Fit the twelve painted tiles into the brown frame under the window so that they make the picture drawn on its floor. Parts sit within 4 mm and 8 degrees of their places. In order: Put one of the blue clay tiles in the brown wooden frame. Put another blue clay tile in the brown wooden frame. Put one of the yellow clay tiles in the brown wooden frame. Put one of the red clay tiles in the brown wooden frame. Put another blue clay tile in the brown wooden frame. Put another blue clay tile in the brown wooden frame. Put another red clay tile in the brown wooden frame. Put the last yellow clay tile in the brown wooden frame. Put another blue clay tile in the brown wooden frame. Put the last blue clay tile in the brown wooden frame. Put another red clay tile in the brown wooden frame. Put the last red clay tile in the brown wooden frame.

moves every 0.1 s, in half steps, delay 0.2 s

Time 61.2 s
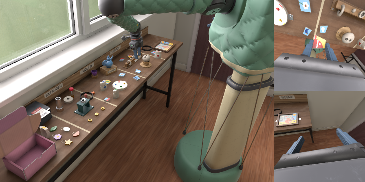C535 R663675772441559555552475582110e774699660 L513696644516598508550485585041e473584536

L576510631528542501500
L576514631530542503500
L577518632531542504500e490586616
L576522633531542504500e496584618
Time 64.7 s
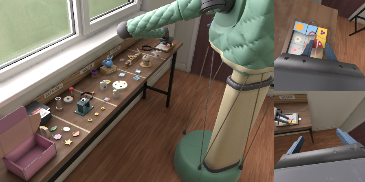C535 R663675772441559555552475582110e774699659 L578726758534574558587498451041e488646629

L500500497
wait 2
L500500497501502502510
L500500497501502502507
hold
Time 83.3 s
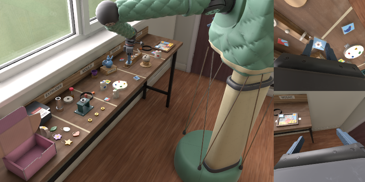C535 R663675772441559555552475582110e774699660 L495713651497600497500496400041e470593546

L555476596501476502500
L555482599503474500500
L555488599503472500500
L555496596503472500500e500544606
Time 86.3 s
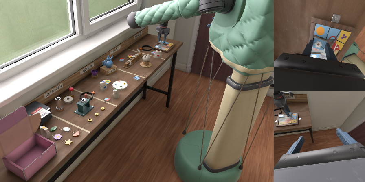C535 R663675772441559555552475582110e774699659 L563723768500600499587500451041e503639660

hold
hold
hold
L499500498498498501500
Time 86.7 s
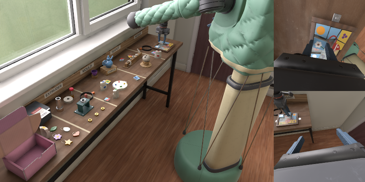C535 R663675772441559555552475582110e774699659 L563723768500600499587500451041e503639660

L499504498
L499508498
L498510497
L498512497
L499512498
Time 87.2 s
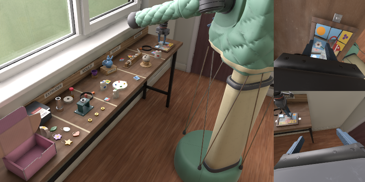C535 R663675772441559555552475582110e774699659 L563725768499600499588500452041e504640661

L499510498
hold
L500500497
hold
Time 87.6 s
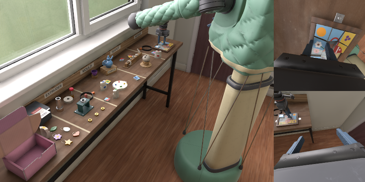C535 R663675772440559555552475582110e774699659 L563728768499600499588500452041e504641660

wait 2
L499500498500500500510
L498500497500498500507
hold
L500498497
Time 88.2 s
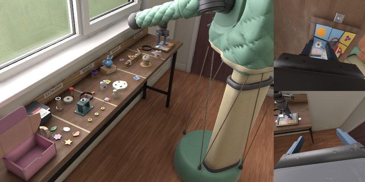C535 R663675772440559555552475582110e774699659 L562728768499600499588500452048e504641660

L500494497
L500484497
L494474489500504500510
L484468475500508500500
L471468459500512500500
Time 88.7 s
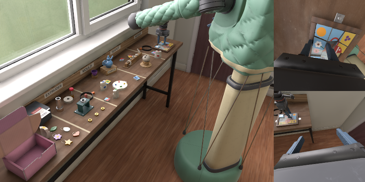C535 R663675772441559555552475582110e774699659 L563726768499600499588500452048e503640660

L462466446500516497500
L453466435500520497500
L446466428502522499500
L441468422500526500500
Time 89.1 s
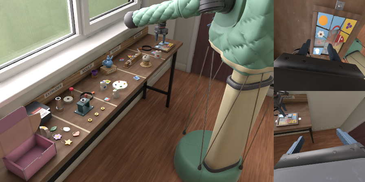C535 R663675772440559555552475582110e774699659 L556720759500600499583500444058e494636650

L437470420499528498500
L430472415499530498500
L428476414499532498500
L425478414500536500500
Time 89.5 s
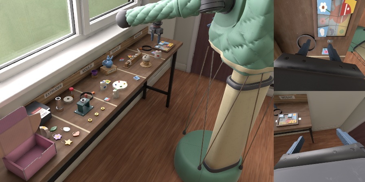C535 R663675772440559555552475582110e774699659 L543713743500600500570500429058e482629633

L424482417500536500500
L423490418497536500500e468462421
L420496420497538500500e473464425
L417502423498538501500e478468424
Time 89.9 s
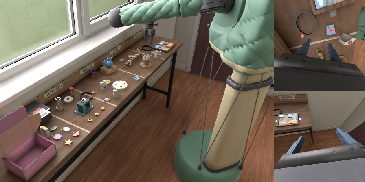C535 R663675771441559555552475582110e774699659 L529710727500600500552500415058e474623617

L417510423498538501500e482474426
L416516428498538501500
L415522431500536500500
L420528438500534500500
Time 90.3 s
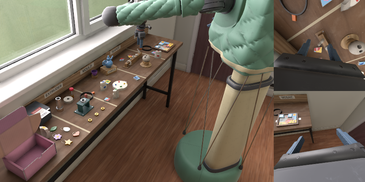C535 R663675771441559555552475582110e774699659 L511711711500600499527499404058e469615600

L425532441501532502500
L433532448501528502500
L438532454500526500500
L449526463502522499500
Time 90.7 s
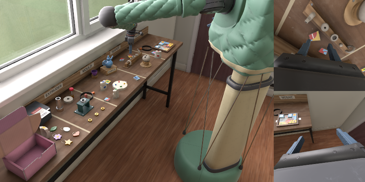C535 R663675771441559555552475582110e774699660 L491719696499600499499499400058e467611583

L460522470502516499500
L476512481500510500500
L488504491
L495500496
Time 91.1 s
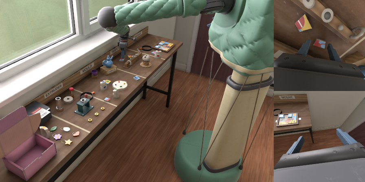C535 R663675771441559555552475582110e774699660 L480724689500600500484500401058e467610578

L499498498500500500500
hold
hold
hold
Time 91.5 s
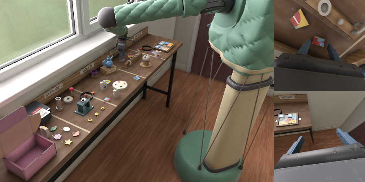C535 R663675772441559555552475582110e774699660 L479725688500600500483500401058e467610578

L504496499
L506494501
L506494501
hold
hold
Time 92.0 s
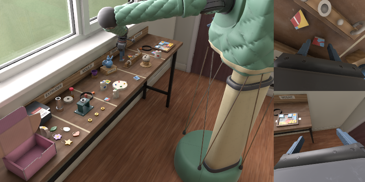C535 R663675771441559555552475582110e774699660 L479725688500600500483500401058e467610578

L503508500
L503518500e502510519
L503520500e501508522
L503516500
L503508500
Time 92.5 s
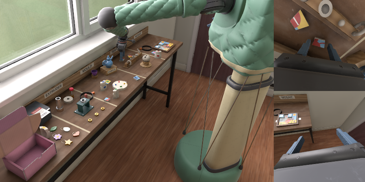C535 R663675771441559555552475582110e774699660 L480727689500600500483500401058e467611579

hold
hold
L503496498501502502483
hold
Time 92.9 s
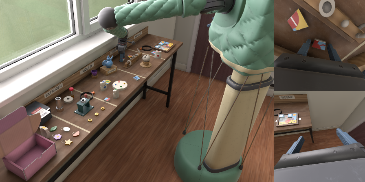C535 R663675772441559555552475582110e774699659 L479730689500600500483500401058e467611580

L502498499500500500500
L502498499500500500495
L502498499500500500500
hold
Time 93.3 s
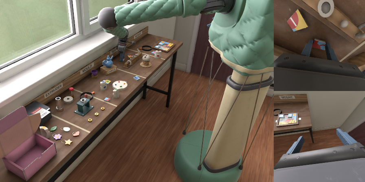C535 R663675771441559555552475582110e774699659 L479730689500600500483500402044e467611580

hold
L504492499
L504484499500498500500
L510476503500492500500
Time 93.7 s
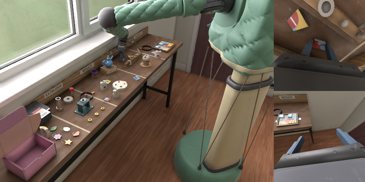C535 R663675772441559555552475582110e774699659 L480730689500600500482500402044e467611580

L518470504500486500500
L526464508500478500500
L533462510500472500500
L537460512500466500500
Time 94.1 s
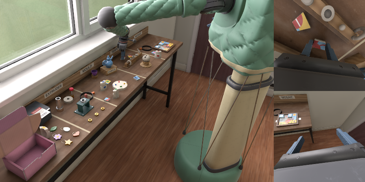C535 R663675771441559555552475582110e774699659 L483724690500600500492500400044e467610579

L541460514500464500500
L543460517500462500500
L548460521500460500500
L548462521500460500500
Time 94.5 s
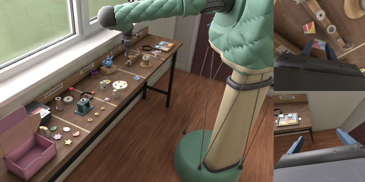C535 R663675771441559555552475582110e774699659 L491716693500600500519500402044e467609580

L552462523500460500500
L551466524500462500500
L552468526500462500500e501506537
L552470529500460500500
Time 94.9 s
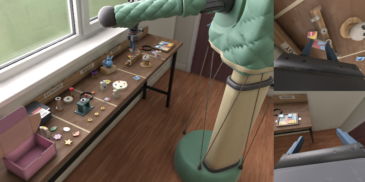C535 R663675772441559555552475582110e774699659 L500710697500600500543500410044e467610583

L553472530500460500500
L551476531500462500500
L551480531500462500500
L554482535500460500500
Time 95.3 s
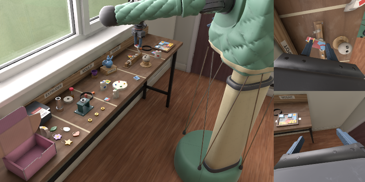C535 R663675772441559555552475582110e774699660 L510705703500600500567500426044e467611590

L554484535500460500500
L552486536500460500500
L551488537500460500500
L550492540503460500500e513518558
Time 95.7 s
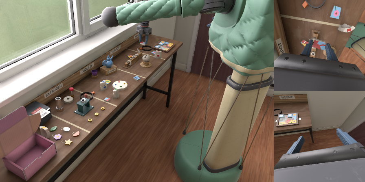C535 R663675772441559555552475582110e774699660 L522701712500600500588500452044e469617601

L550494540503460500500e516520558
L550496540500462500500
L550500540500462500500
L551504544500460500500
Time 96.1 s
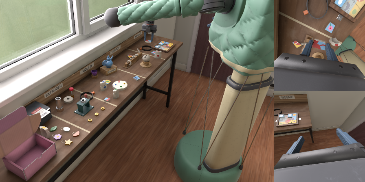C535 R663675772441559555552475582110e774699660 L532701719500600501597500476044e471619609

L549508545500460500500
L551510547500460500500
L549512548501460502500
L547516549501462502500
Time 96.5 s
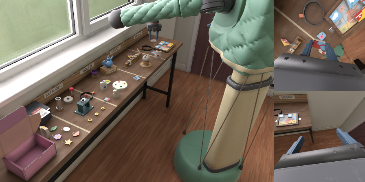C535 R663675772441559555552475582110e774699659 L542702729500600500600500505044e476626621

L547520549502462499500
L550524553502460499500e542534566
L547526555500460500500
L545530556500460500500
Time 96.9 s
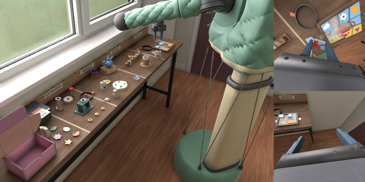C535 R663675772441559555552475582110e774699659 L553708741500600500593499537044e485634636

L544534552500460500500
L540532550501462502500
L539532548501460502500
L533532543501460502500
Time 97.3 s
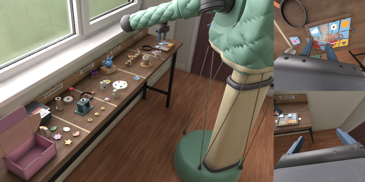C535 R663675772441559555552475582110e774699659 L562714752500600500580500560044e493640645

L529530538500460500500
L521522532500460500500
L514514519500464500500
L509508508500474500500
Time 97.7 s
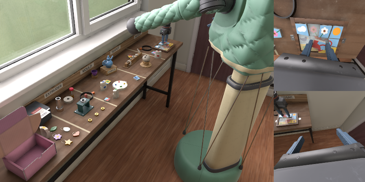C535 R663675772441559555552475582110e774699659 L569722762500600499556501583044e504648655

L502502503501484502500
L498498501503492500500
hold
hold
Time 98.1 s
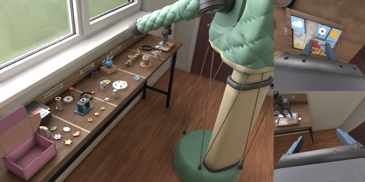C535 R663675772441559555552475582110e774699659 L570723763499600500544501590044e507650656

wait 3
L498496497
hold
L498498497
hold
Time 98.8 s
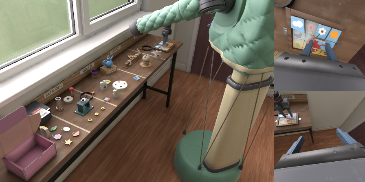C535 R663675772440559555552476582110e774699659 L570723763500600500544500590044e506650655

hold
L498500497497498500500
L498504497
L499510496
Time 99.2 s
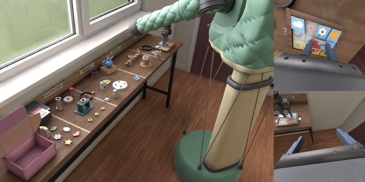C535 R663675772440559555552475582110e774699659 L570724763500600499543501590044e507650655

L499514496
L500512497
L500506497
L500502497
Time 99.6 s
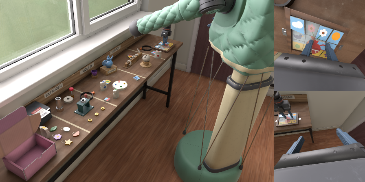C535 R663675772441559555552475582110e774699659 L570726763500600499543501590044e507651655

hold
hold
L499498498500500500510
L499498498500500500507
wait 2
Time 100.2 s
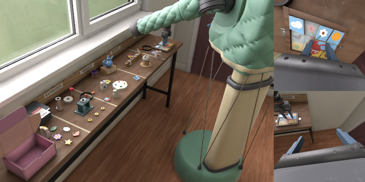C535 R663675772440559555552475582110e774699659 L570727763500600499543501590044e507652655

L500494497
L500484497
L493474490
L482468473502496499500
